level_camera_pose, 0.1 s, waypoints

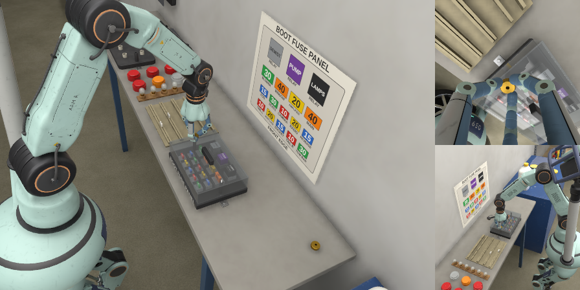R -23 781 868, 0 100 1, 67 0 -74, 20, tips 0 -18 146, 18 2 145, -9 15 145. Base. Camera 1753, 5 69 72, 100 -7 0
R494695467500600501567500426020t500500500i500500500m500500500 B500500500

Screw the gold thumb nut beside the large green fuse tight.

R494695467501600501567500426027t500496500i503504500m495502500
